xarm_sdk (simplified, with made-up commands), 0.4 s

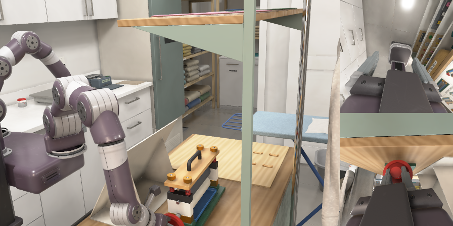R 58 -555 60, 72 -12 -69, -2 98 -19, 29. L 443 134 178, 0 0 -100, 0 -100 0, 94. Base. Camera -710 -990 693, 85 45 -28, 46 -89 -5
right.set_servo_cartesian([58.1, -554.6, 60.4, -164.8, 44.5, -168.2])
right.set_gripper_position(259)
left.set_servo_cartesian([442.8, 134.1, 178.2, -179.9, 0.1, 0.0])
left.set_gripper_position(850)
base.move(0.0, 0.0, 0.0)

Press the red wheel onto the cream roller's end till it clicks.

right.set_servo_cartesian([76.0, -551.7, 63.1, -164.8, 44.5, -168.2])
right.set_gripper_position(169)
